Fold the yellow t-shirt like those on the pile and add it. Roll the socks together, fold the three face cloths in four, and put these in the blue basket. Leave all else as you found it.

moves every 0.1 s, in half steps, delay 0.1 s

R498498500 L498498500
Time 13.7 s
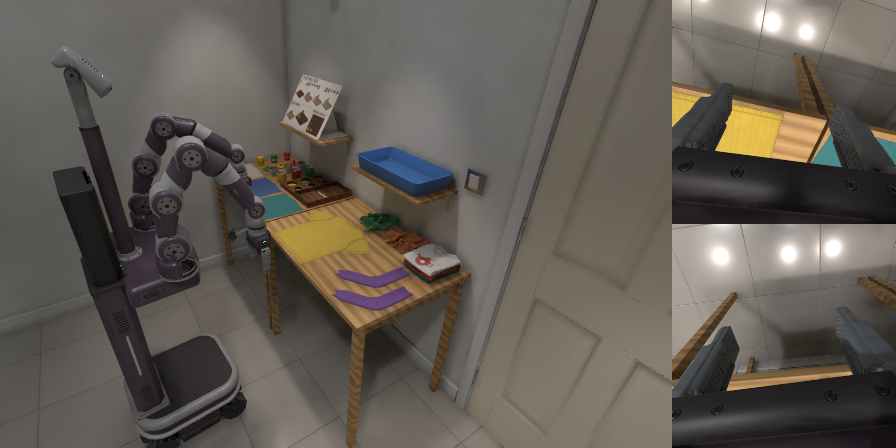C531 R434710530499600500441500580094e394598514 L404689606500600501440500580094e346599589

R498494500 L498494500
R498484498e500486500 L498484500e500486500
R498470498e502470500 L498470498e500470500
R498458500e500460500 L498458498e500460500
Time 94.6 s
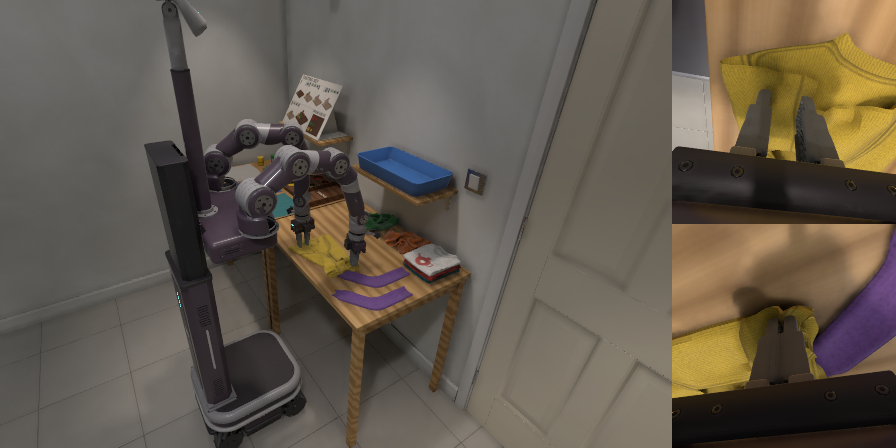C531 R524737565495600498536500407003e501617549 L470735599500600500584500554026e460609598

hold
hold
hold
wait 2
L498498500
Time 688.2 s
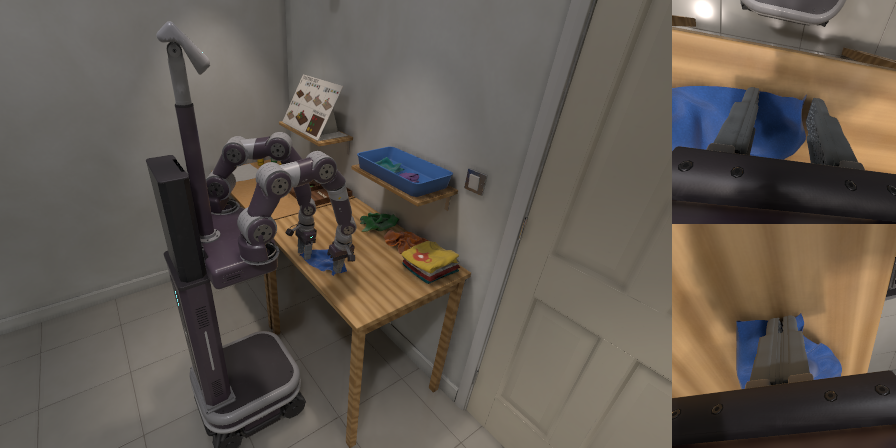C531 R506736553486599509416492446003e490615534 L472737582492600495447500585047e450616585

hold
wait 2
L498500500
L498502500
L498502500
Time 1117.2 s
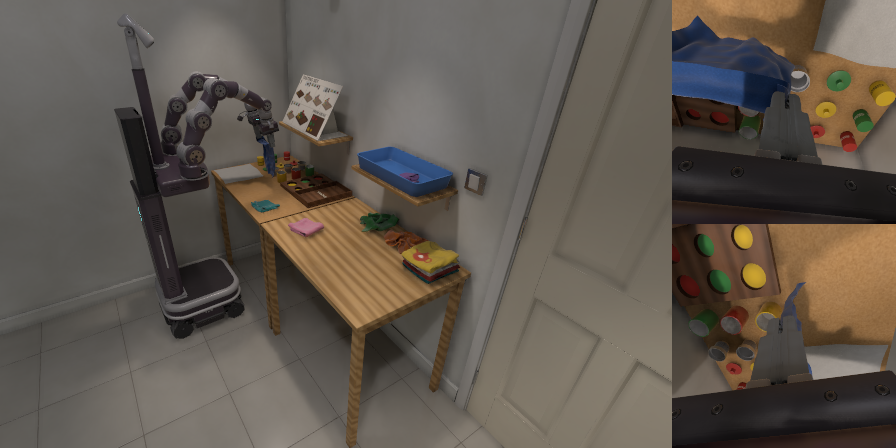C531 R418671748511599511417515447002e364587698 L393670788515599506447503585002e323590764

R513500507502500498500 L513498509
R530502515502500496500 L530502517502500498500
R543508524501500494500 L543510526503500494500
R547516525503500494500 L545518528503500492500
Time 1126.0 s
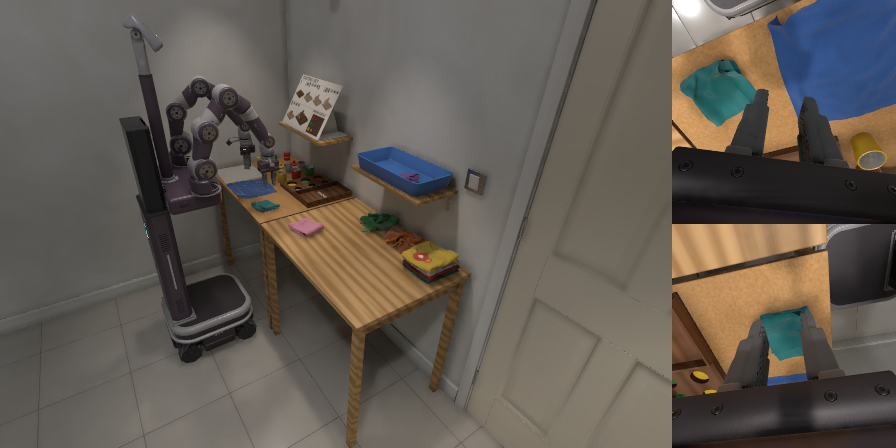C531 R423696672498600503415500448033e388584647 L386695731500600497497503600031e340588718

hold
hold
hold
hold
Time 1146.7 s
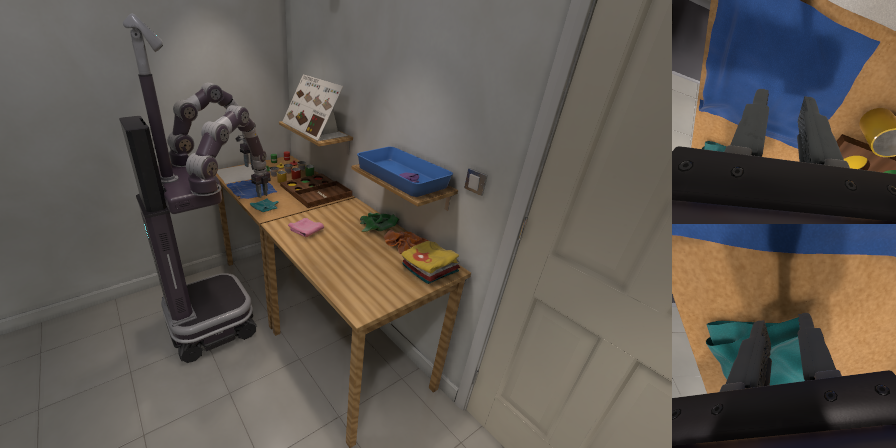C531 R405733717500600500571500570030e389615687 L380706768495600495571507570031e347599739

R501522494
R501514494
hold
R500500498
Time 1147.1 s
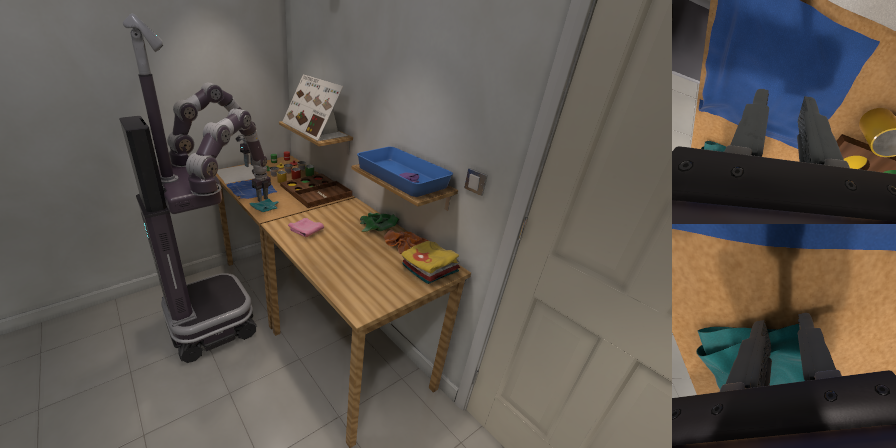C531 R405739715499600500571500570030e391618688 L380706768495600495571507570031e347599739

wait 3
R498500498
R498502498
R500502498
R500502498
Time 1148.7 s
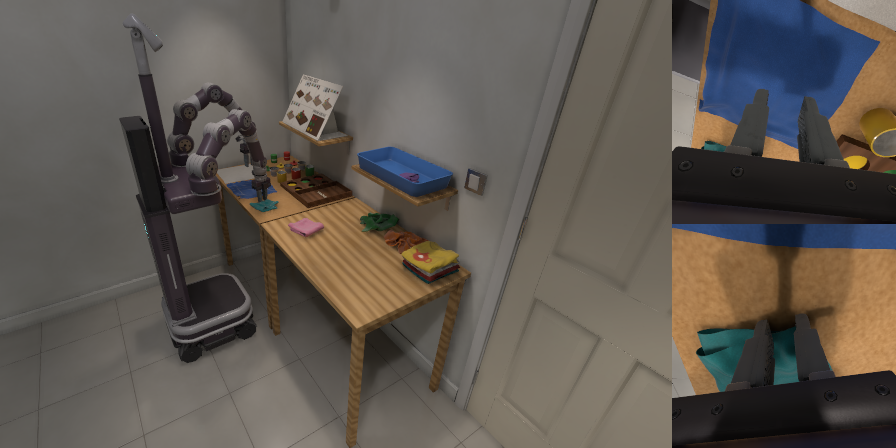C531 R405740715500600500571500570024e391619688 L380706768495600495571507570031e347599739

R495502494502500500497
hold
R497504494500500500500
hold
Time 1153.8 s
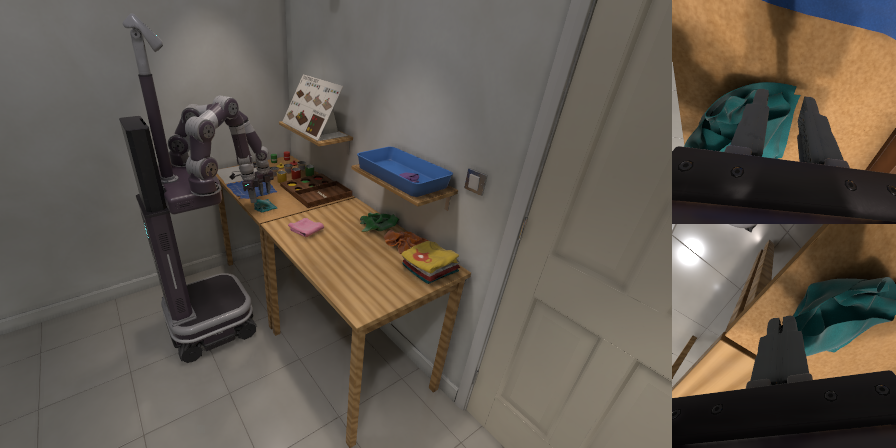C531 R400723680511599500504500600002e383599663 L409728717500600501583500556031e370614712

hold
hold
hold
L498500502
hold
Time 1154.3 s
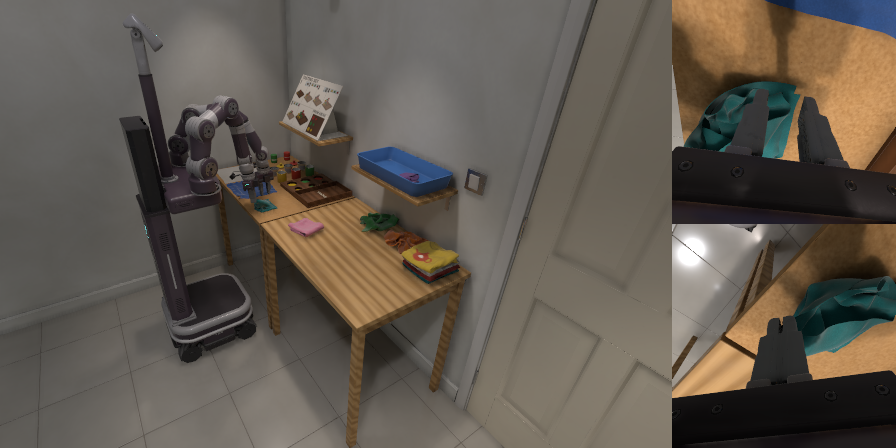C531 R400723680510599500505500600002e383599664 L409728717500600501583500556031e370614712

hold
R500498498
hold
hold
hold
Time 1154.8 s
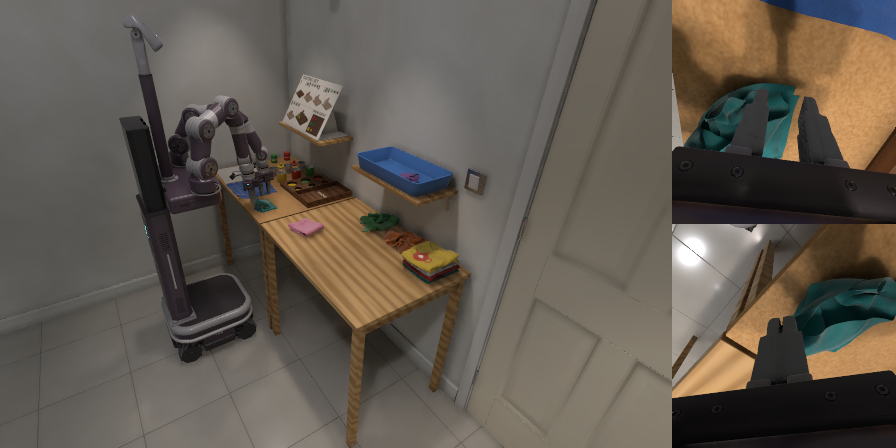C531 R400723679510599500505500600002e383599663 L409728717500600501583500556031e370614713

hold
R500498498500496498500 L498500502
R502498496500492498500 L498502504500500500491
R503498494500488498500 L497504506
R505496491500484498500 L495506507500500500493
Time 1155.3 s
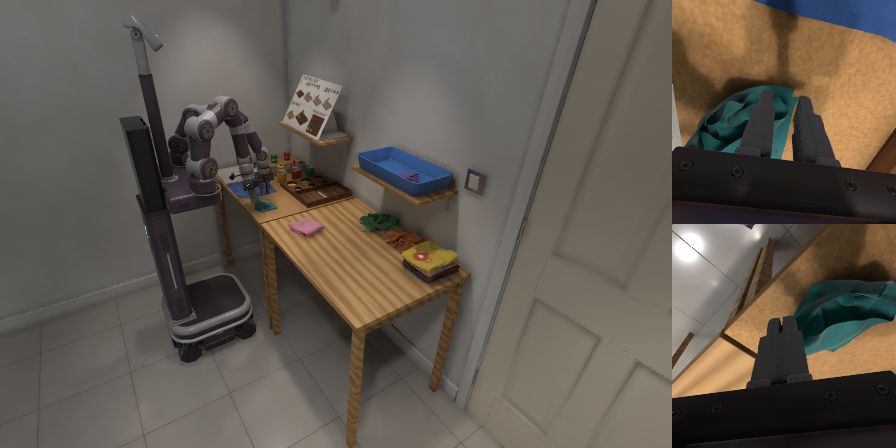C531 R401723679511599500501500600002e383599663 L409729718500600501583500556022e370614713

R507496491500484498500 L495508507
R509496491500484496500 L495510507500500500494
R509496489500482496500 L497510506
R509496489500482498500 L496508504
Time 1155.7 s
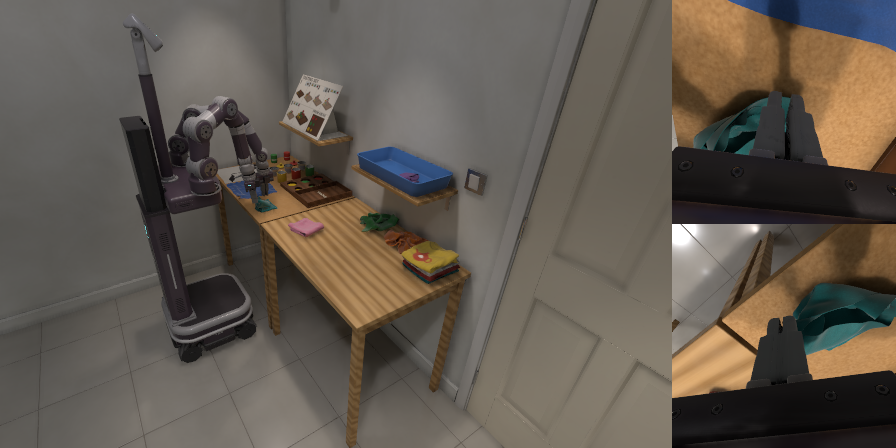C531 R403722677513599501488500599002e383599660 L409731719500600500583500556007e371615714

R509496489498482498500 L498508502
R509496491500482498500 L498510500
R509496491500482498500 L498512500
R509496491500482498500 L498510500500498502503
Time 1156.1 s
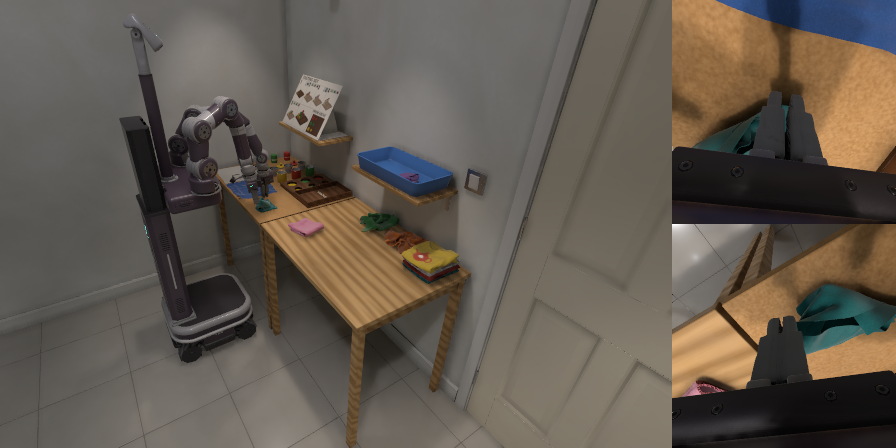C531 R405722675514599503474500597002e384598658 L408733720500600500583500556007e372617715

R509496491500484500500 L498510500502498502503
R509496489500482500500 L498510498502500502495
R511496489498482498500 L500510498
R511496491500484498500 L500510498502500500500
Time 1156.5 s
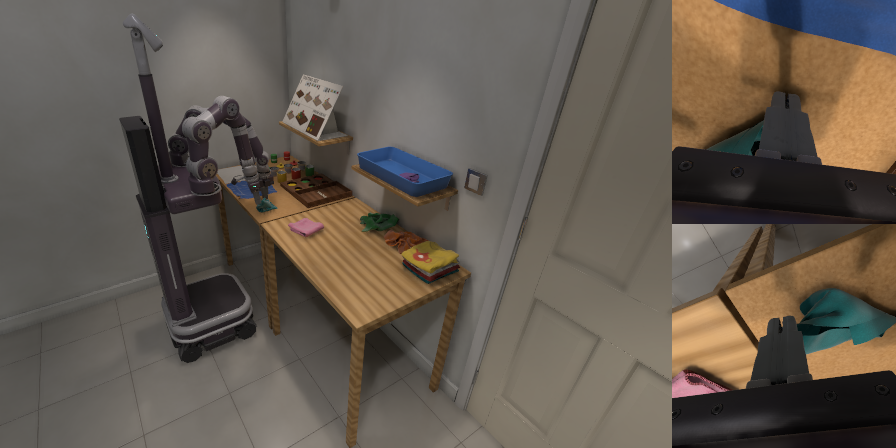C531 R407721673513599505461500592002e386598656 L408736720498600501582501557001e373620714

R507496493500488500500 L500508498
R504498496500492500500 L500504498502500500500
L498502498
R500498500500498500500
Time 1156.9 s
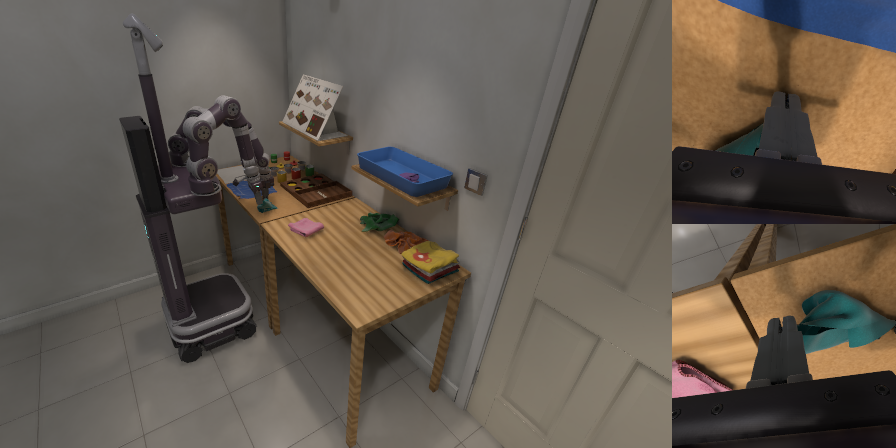C531 R409721672513599506454500589002e387597655 L409738719498600503582500557001e374621714

hold
hold
R502486502500498498500 L498492502500500500505
R507470507502496498500 L498486502498500500507
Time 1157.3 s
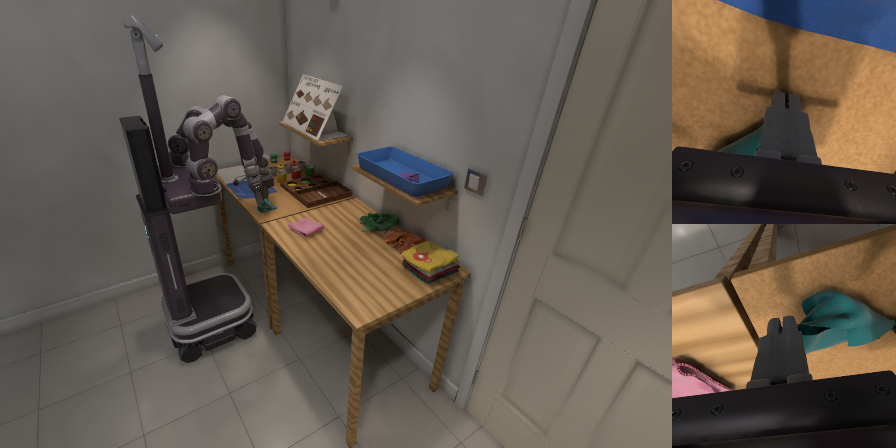C531 R409721672513599506453500589002e388597655 L409738719498600503582500557001e374621714

R509456513502494498500 L495480507498500498500
R512448517502492498500 L493476511498502498500
R514446519502490496500 L491472513498500498505
R516450519502490496500 L491470513496500496500
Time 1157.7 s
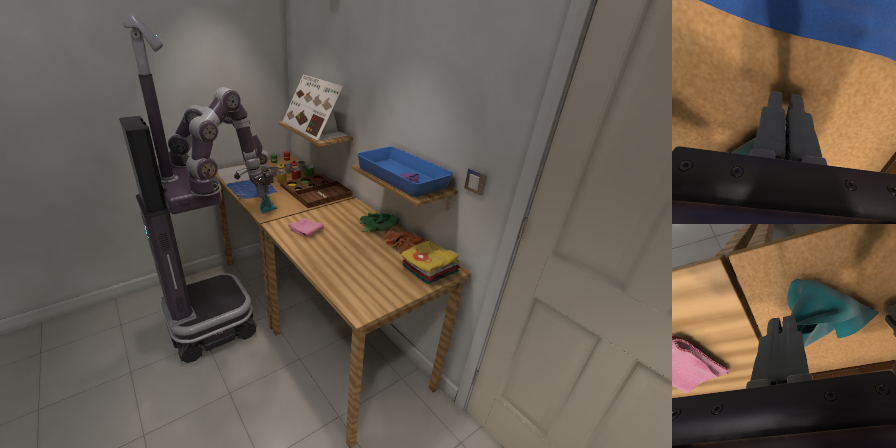C531 R412711675514599508449500586002e388589655 L408733721499600501583500556012e372618715

R516452519502492496500 L491468515494500497500
R514450521502490498500e476478476 L490466519494500497505e478474516
R517438530504486498500e458482460 L483454528493500495500
R512422541506482497500e447482453 L476440537489500493505
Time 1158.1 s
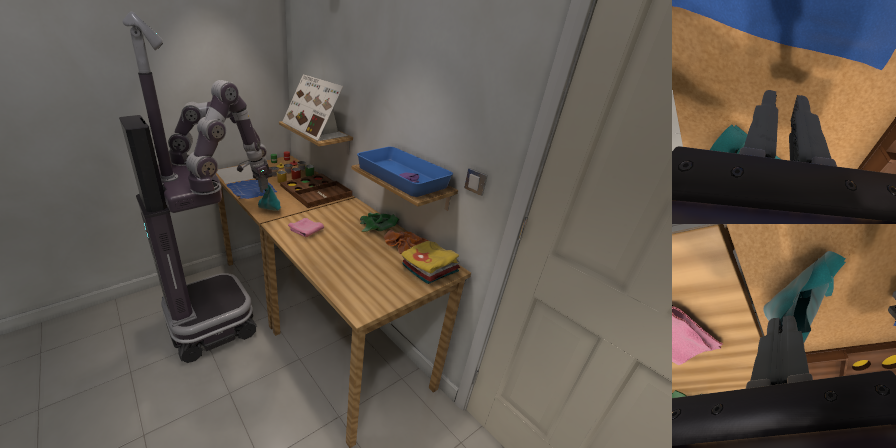C531 R417702678517598510444502583002e387581654 L406727725502600497583500556017e368612718

R513418547506480495500e461480468 L474428545487500491500
R519426544503482494500e472486477 L473434547487500493504
R520426540505482493500 L478440542487500493500
R518424536507480493500 L481444536487500491503
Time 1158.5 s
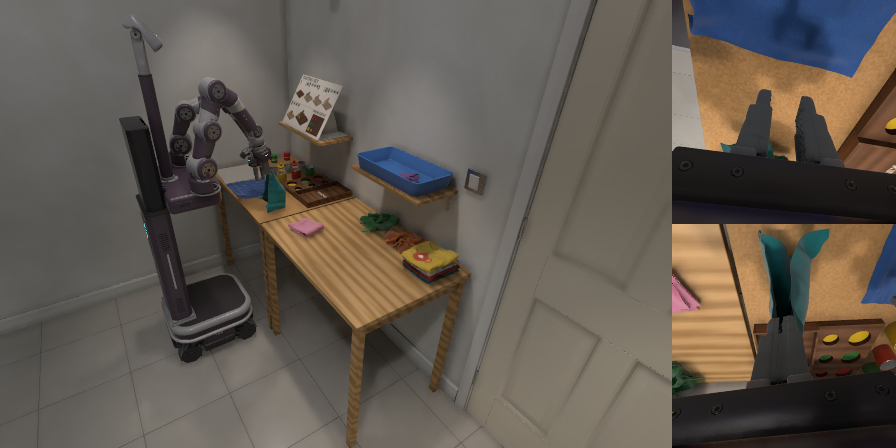C531 R420684688519597516432501574002e377578645 L400712735508599488583500556026e357602725

R513420531507480493500 L483448530485500489500
R511418527507480493500 L484452524483500488503
R511416527509478493500 L488458521481500488500
R508420523509478493500 L490462519481500488500
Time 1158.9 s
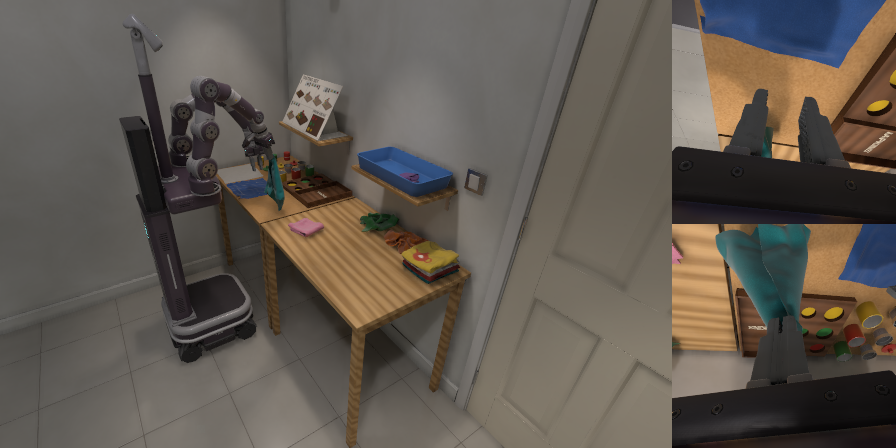C531 R424667695520595525422500562002e371576639 L397701741517595475583500556032e347597729

R506438518508484495500 L493472513485500489500
R503460510506490497500 L495484507491500495500
R500480502 L498492502496500498500
hold
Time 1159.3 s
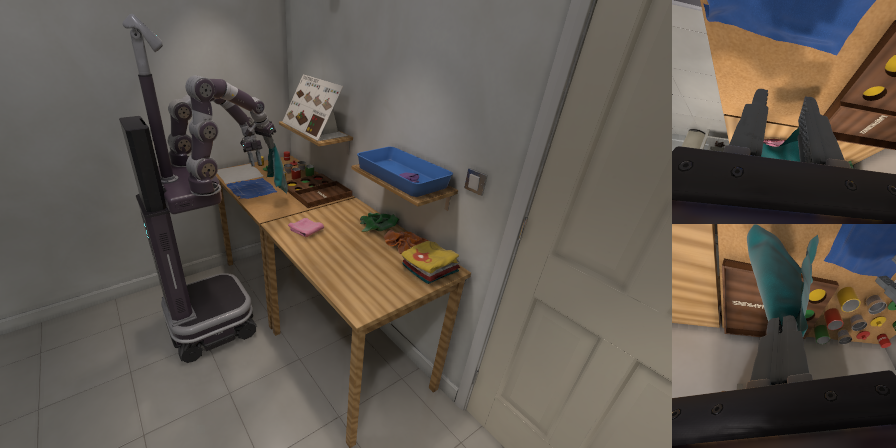C531 R425655699520593532416500554002e368575636 L396696744523591467583500556032e343596733

R498498498 L498498498
hold
hold
hold
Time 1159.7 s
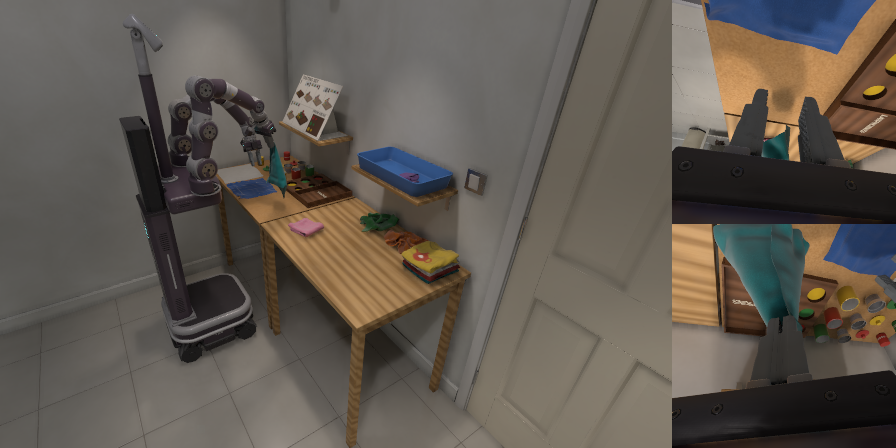C531 R425655699520593532416500554002e368575635 L396696744523591466583500556032e343596733

hold
L498500498
hold
hold
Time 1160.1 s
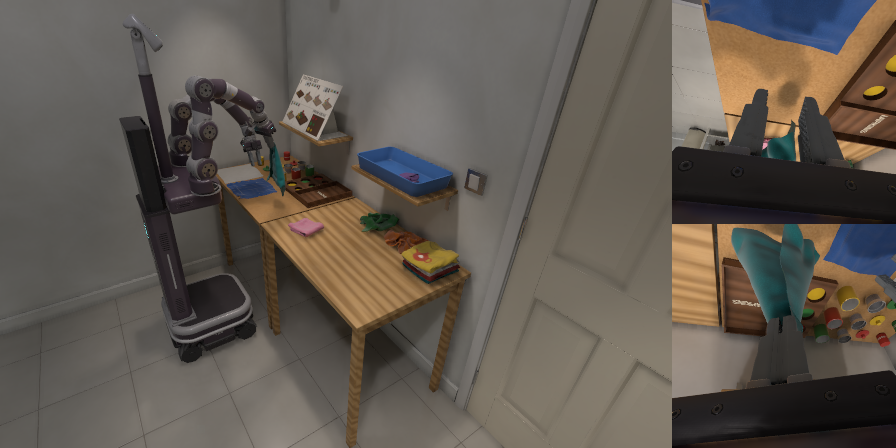C531 R425655699520593532416500554002e368575635 L395696744523591466583500556032e343596733

hold
hold
hold
hold
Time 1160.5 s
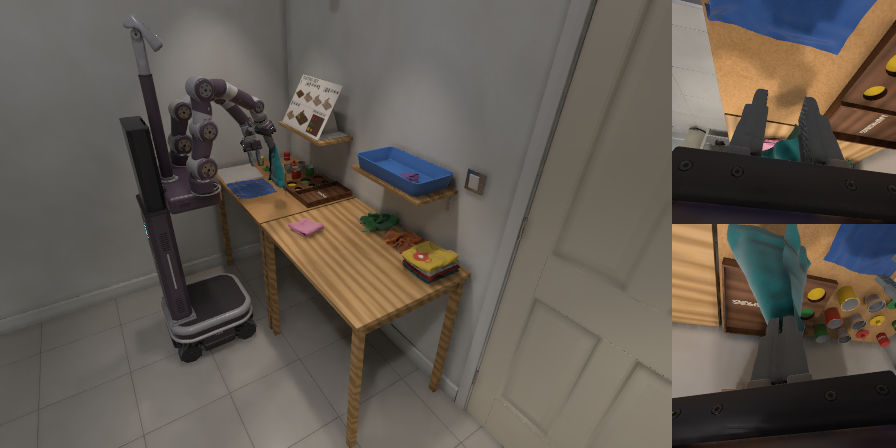C531 R425655699520593532416500554002e368575635 L395696744523591466583500556032e343596733

hold
hold
hold
hold
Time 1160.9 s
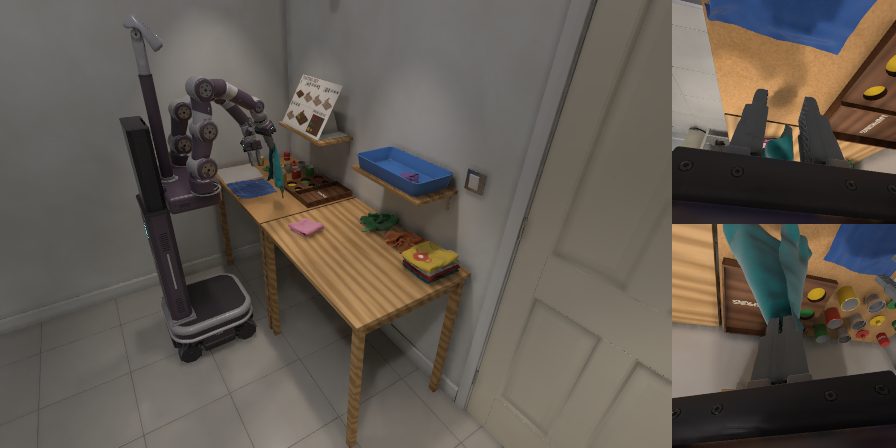C531 R425655699520593532416500554002e368575635 L395696744523591466583500556032e343596733

hold
hold
hold
hold
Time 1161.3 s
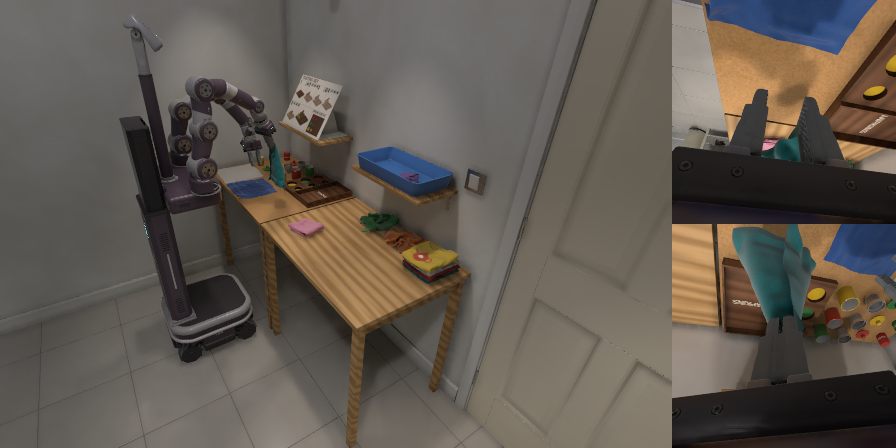C531 R425655699520593532416500554002e368575635 L395696744523591466583500556032e343596733

hold
hold
hold
hold
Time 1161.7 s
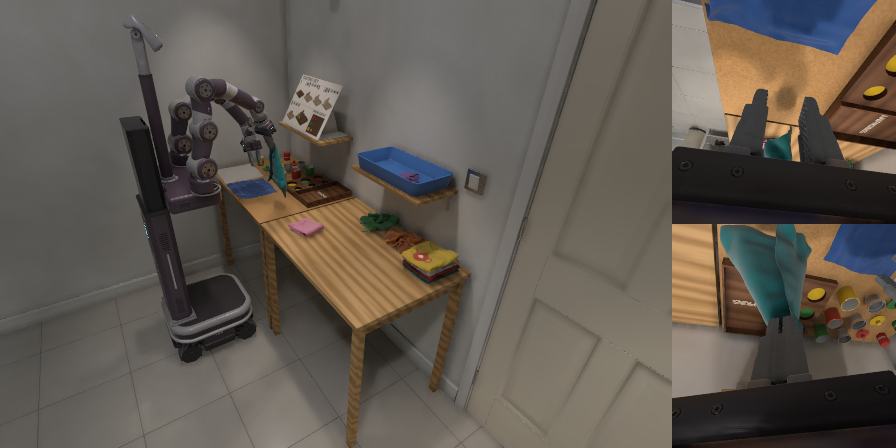C531 R425655699520593532416500554002e368575635 L395696744523591466583500556032e343596733

hold
hold
hold
hold
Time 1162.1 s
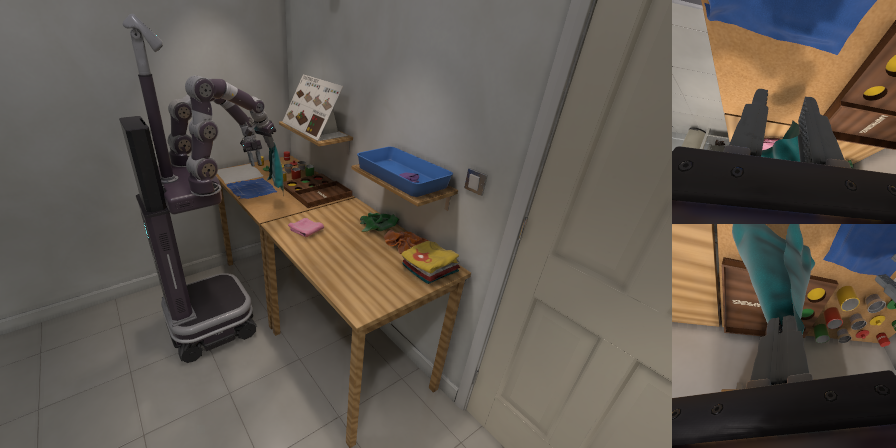C531 R425655699520593532416500554002e368575635 L395696744523591466583500556032e343596733

hold
hold
hold
hold
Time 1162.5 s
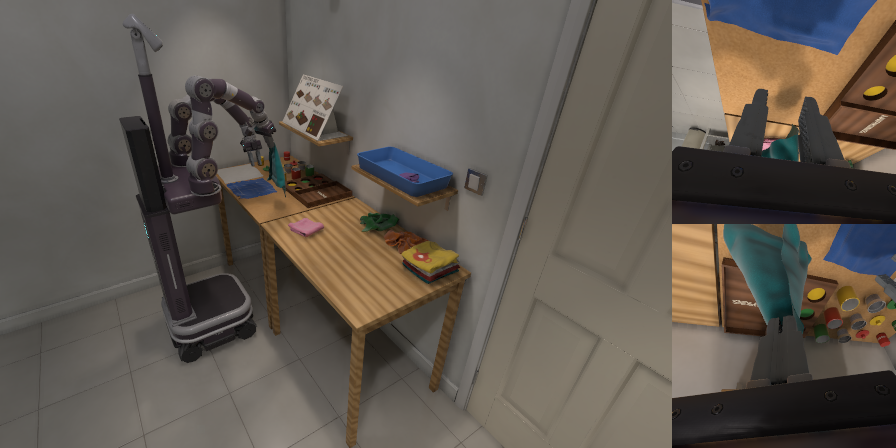C531 R425655699520593532416500554002e368575635 L395696744523591466583500556032e343596733

hold
hold
hold
hold
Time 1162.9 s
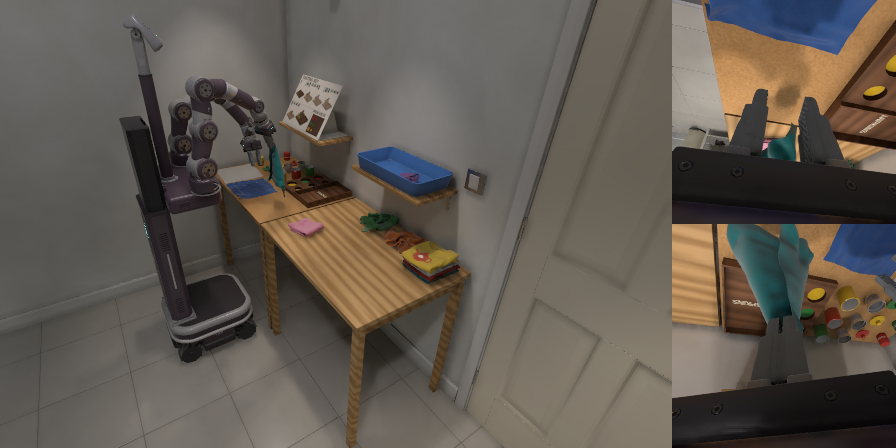C531 R425655699520593532416500554002e368575635 L395696744523591466583500556032e343596733

hold
hold
hold
hold
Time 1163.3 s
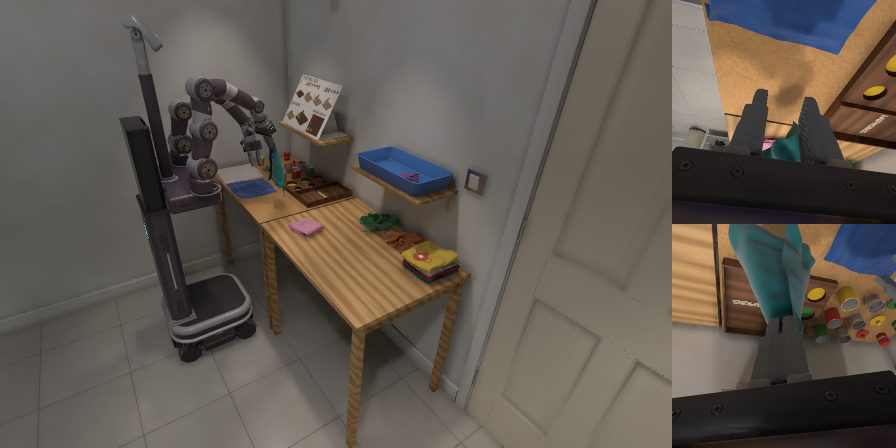C531 R425655699520593532416500554002e368575635 L395696744523591466583500556032e343596733

hold
hold
hold
hold
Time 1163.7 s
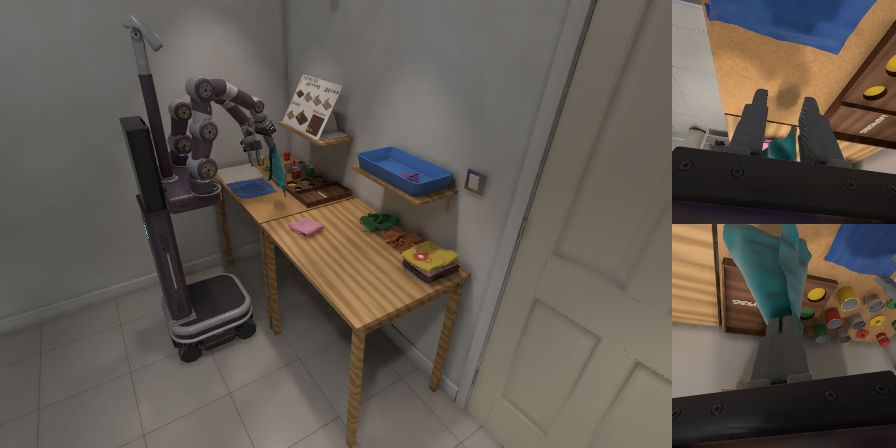C531 R425655699520593532416500554002e368575635 L395696744523591466583500556032e343596733

hold
hold
hold
hold
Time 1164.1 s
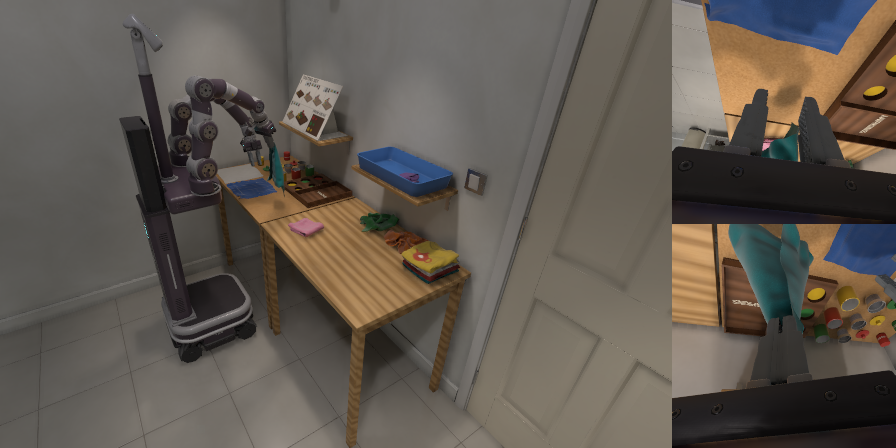C531 R425655699520593532416500554002e368575635 L395696744523591466583500556032e343596733

hold
hold
hold
hold
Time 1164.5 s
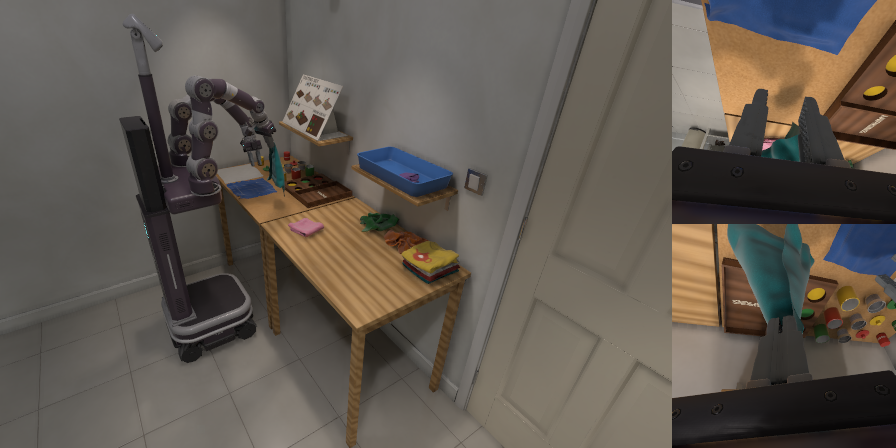C531 R425655699520593532416500554002e368575635 L395696744523591466583500556032e343596733

hold
hold
hold
hold
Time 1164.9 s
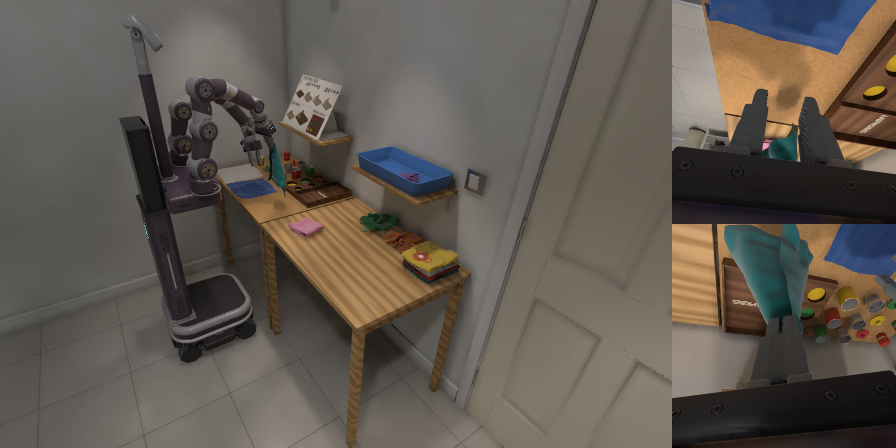C531 R425655699520593532416500554002e368575635 L395696744523591466583500556032e343596733

hold
hold
hold
hold
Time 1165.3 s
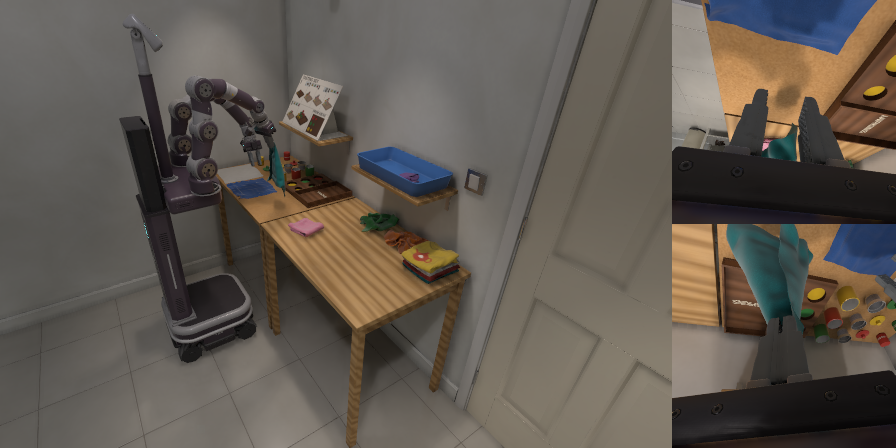C531 R425655699520593532416500554002e368575635 L395696744523591466583500556032e343596733

hold
hold
hold
hold
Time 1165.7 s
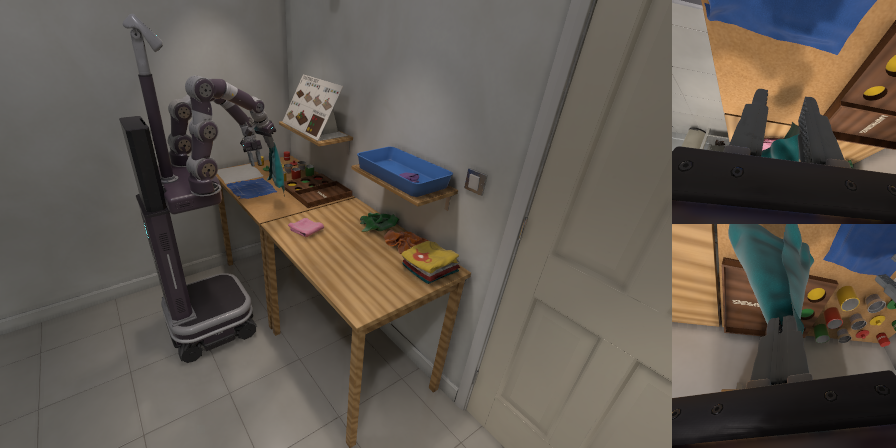C531 R425655699520593532416500554002e368575635 L395696744523591466583500556032e343596733

hold
hold
hold
hold
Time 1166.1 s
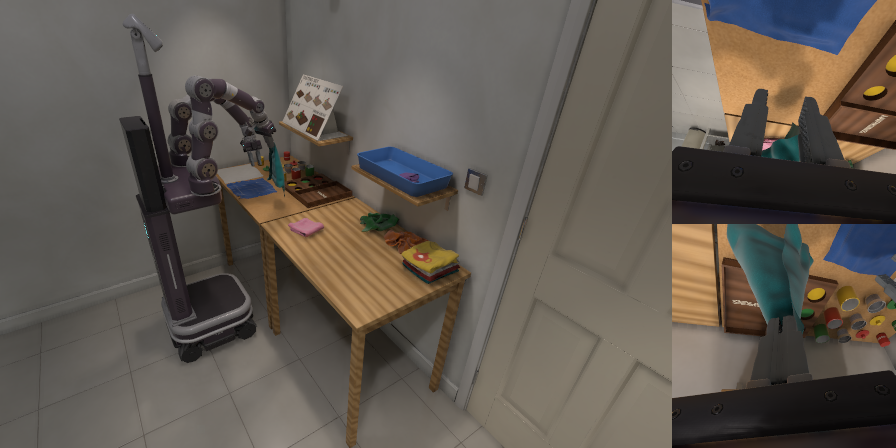C531 R425655699520593532416500554002e368575635 L395696744523591466583500556032e343596733

hold
hold
hold
hold
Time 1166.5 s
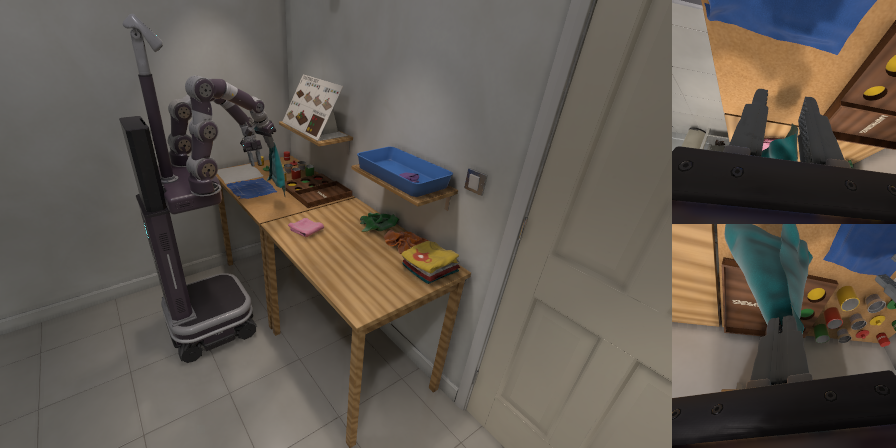C531 R425655699520593532416500554002e368575635 L395696744523591466583500556032e343596733

hold
L500498496500500500504
L497500492498496496500
L495504486493492493508
L491506475489488487500
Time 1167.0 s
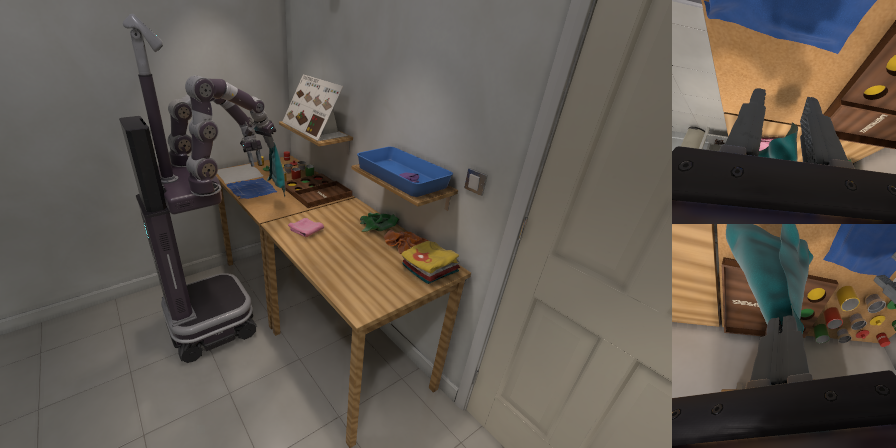C531 R425655699520593532416500554002e368575635 L395697743524591466582500557036e343596733

L488508465484482481507
L486510461482480480500
L486510463482480480507
L488510465482480480500
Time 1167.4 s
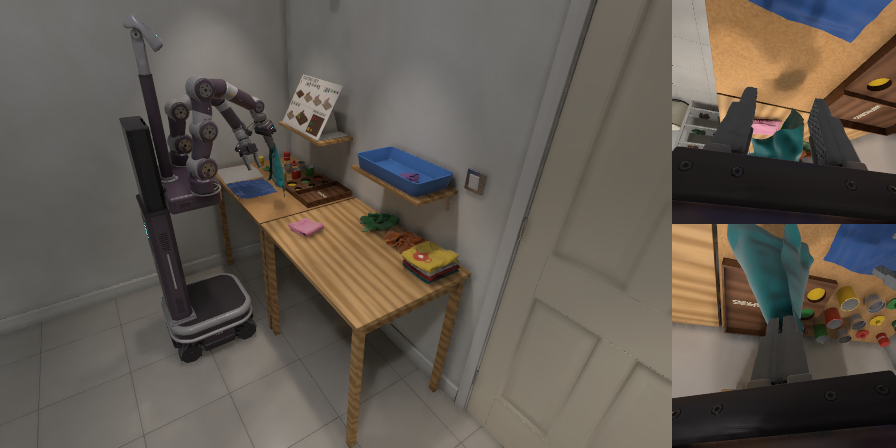C531 R425655699520593532416500554002e368575635 L394699736539583460574497567051e339597732

L488510465482480480507
L486510463482480480500
L486510463482480480508
L488510465482480480500
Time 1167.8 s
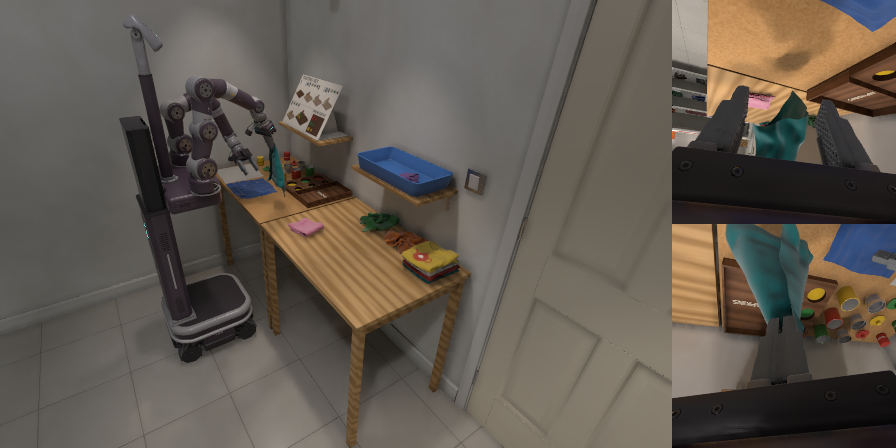C531 R425655699520593532416500554002e368575635 L391701729558569457563496578065e334601731

L489508469482480482500
L492504481489488489500e503514508
Re500500500 L495500492e514500515
L498500496e514494515
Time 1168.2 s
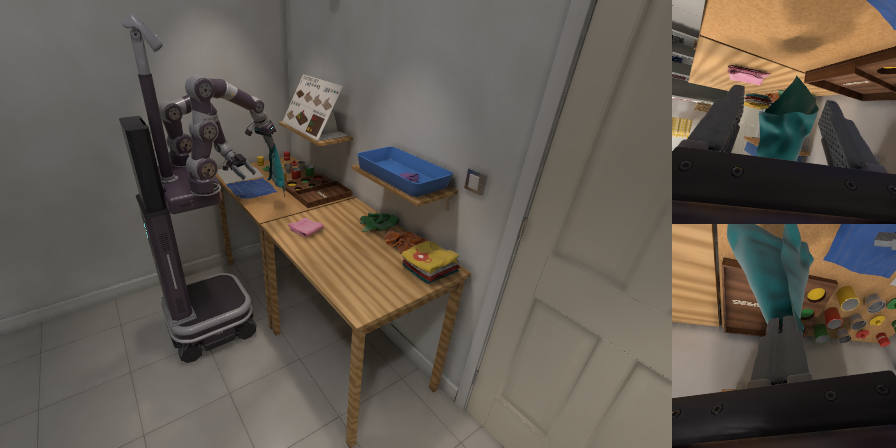C531 R425655699520593532416500554002e368574635 L389703723571556458552499586073e333606732

L499502492500496498503e504500502
L497502488498494498500
L495502490498496498500
hold
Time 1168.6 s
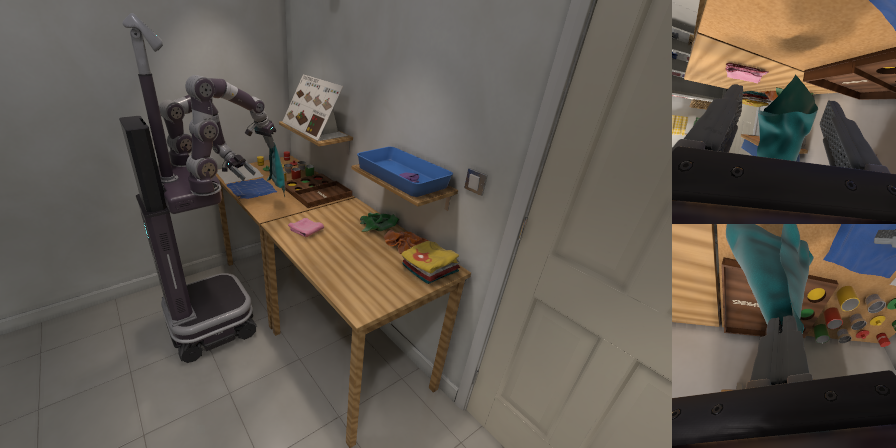C531 R425655699520593532416500554002e368574635 L389704722573555459549499587076e334606733

hold
hold
hold
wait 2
R498498500500504500500 L496498504
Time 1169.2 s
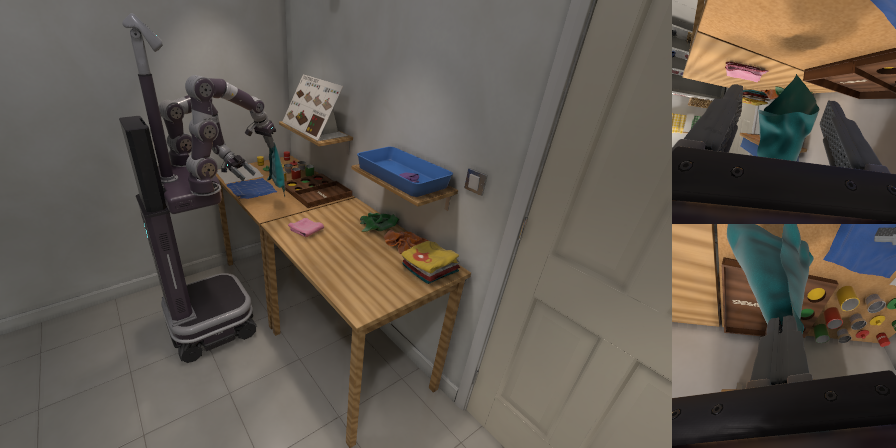C531 R425655699520593532416500554002e368574635 L389704721573555459549499587076e334606733

R498498502502512502500 L493496511500502502496
R495500507505522506500 L488496521503504508500
R493500509507528507500 L485496528505504514495
R493500509509530509500 L485496530508504515500
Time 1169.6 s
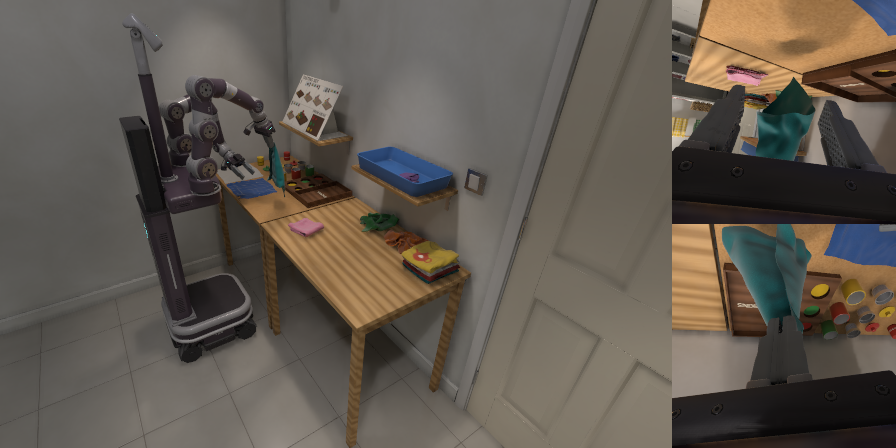C531 R424655700522593531423497564002e368574636 L387704725570558459551500586069e333605734

R493500509509532509500 L485496528508506517497
R493500509507534509500 L485496528508506517500
R491500511507532509500 L485496528508504515500
R491500511509532509500 L485496528510504515500
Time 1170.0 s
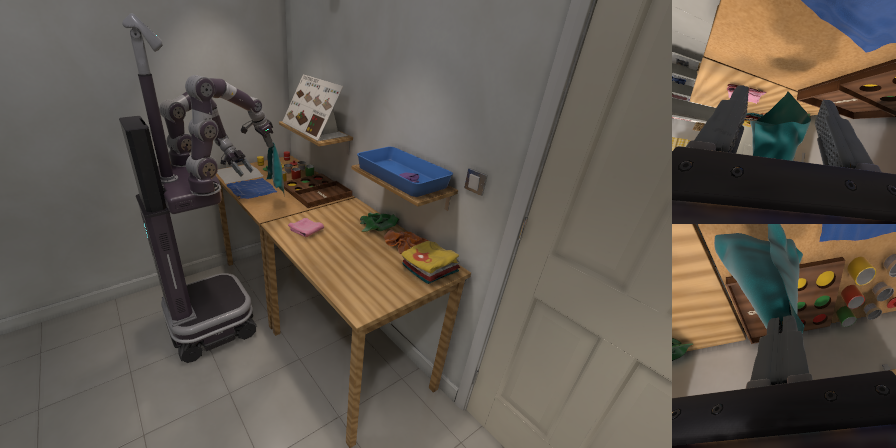C531 R423655702523592531441488580002e368574636 L384703731561569460554501584066e332600735

R491500511509532509500 L485498528510506517495
R491500511507532509500 L487498527508506517500
R491500511507532509500 L487498527508504515500
R491500511509532509500 L486500525508504515500
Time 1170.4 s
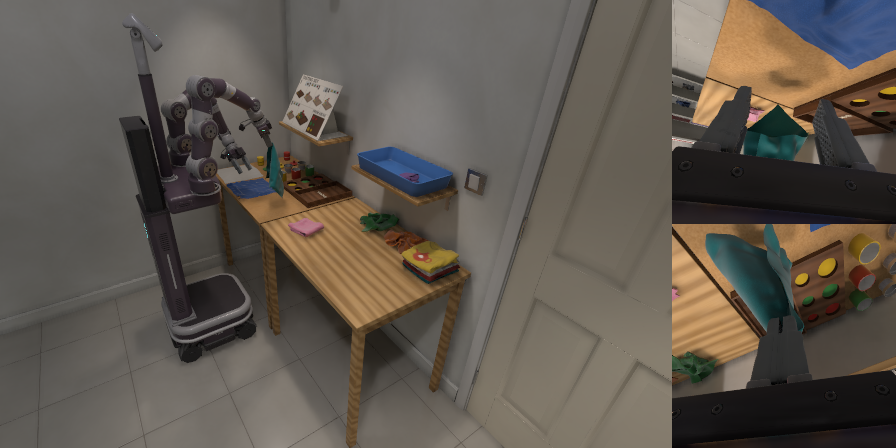C531 R421656705524592530464480591002e368575638 L381703738550578463557503582061e332597735

R491500511509532507500 L486500523508506517495
R489500511507534509500 L486500523510506515500
R489502513507534509500 L488500523509504513500
R489502513509532509500 L488500523509504513500
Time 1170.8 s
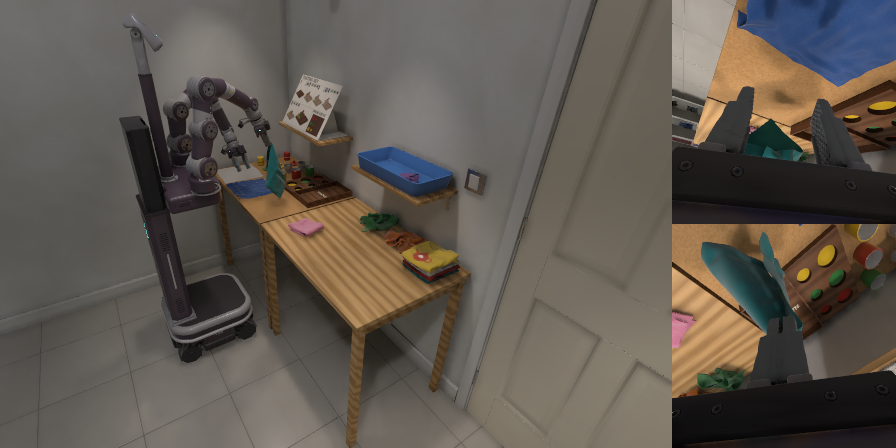C531 R419656708526592529490473596002e368575639 L378703744540585466559505581056e333594736

R489500513509532509500 L488500523509504511495
R489500513507532509500 L490500521509504507500
R487500513507532509500 L490500521511504507500
R489500513509532509500 L488500523511504509500
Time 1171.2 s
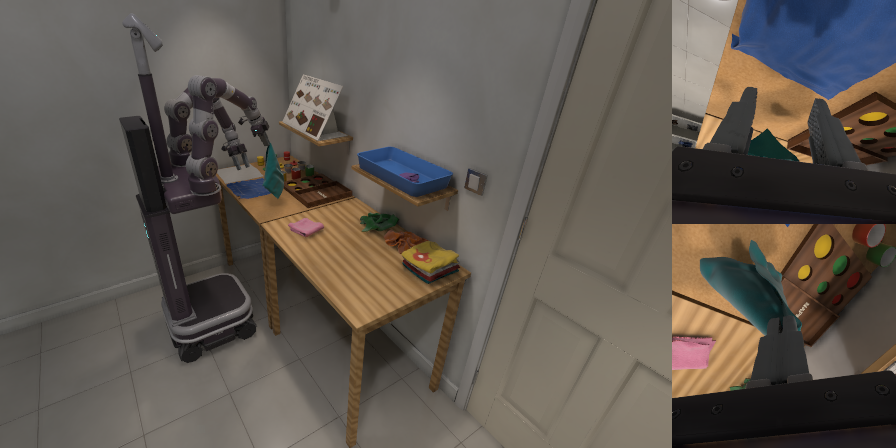C531 R417657712527592527515468594002e369575641 L375703749532590471561504579051e333593737

R487502513509532511500 L488500521511504509495
R487502515509532511500 L490502521511504507500
R487502515509532509500 L492502521511504507500
R487502515507532509500 L490500519509504509500
